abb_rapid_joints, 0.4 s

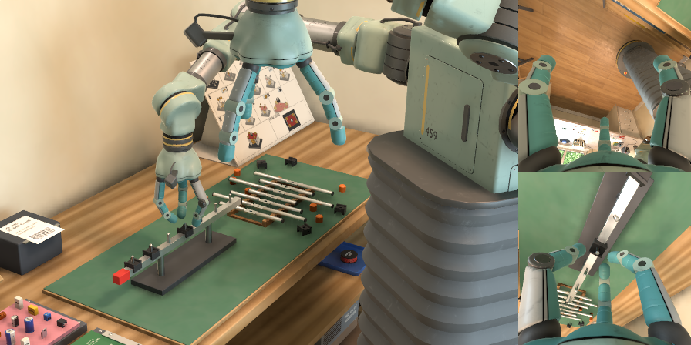R joints 96 63 -118 102 -115 79 -108, 453 -397 119, 0 0 -100, 55 -83 0, 29, tips 0 -40 147, 12 7 147, -12 7 147. L joints 132 29 -109 67 -108 136 -103, 525 227 535, 0 0 -100, 0 -100 0, 142, tips 0 82 147, 71 -41 147, -71 -41 147. Torso joints 487. Base. Camera 911 1122 906, -35 -85 -40, -92 38 1
T_ROB_R: MoveAbsJ [95.9,63.2,-118.3,101.6,-114.6,78.9,-107.7], vmax, fine, tool0;
T_ROB_R: g_MoveTo 28.7;
T_ROB_R: Set_thumb [0.0,-39.7,146.7];
T_ROB_R: Set_index [11.6,7.3,146.9];
T_ROB_R: Set_middle [-11.9,6.7,147.1];
T_ROB_L: MoveAbsJ [131.9,28.6,-108.6,67.2,-108.4,135.6,-103.4], vmax, fine, tool0;
T_ROB_L: g_MoveTo 142.1;
T_ROB_L: Set_thumb [0.0,82.0,146.6];
T_ROB_L: Set_index [71.1,-41.0,146.5];
T_ROB_L: Set_middle [-71.1,-41.0,146.5];
Set_torso [486.9];
Set_base [0.0,0.0,0.0];

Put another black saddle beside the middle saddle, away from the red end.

T_ROB_R: MoveAbsJ [100.6,74.1,-118.1,107.1,-117.3,85.3,-98.0], vmax, fine, tool0;
T_ROB_R: g_MoveTo 28.5;
T_ROB_R: Set_thumb [0.0,-39.4,146.6];
T_ROB_R: Set_index [11.5,7.3,146.9];
T_ROB_R: Set_middle [-11.3,7.3,147.1];
Set_base [-0.2,0.0,0.0];
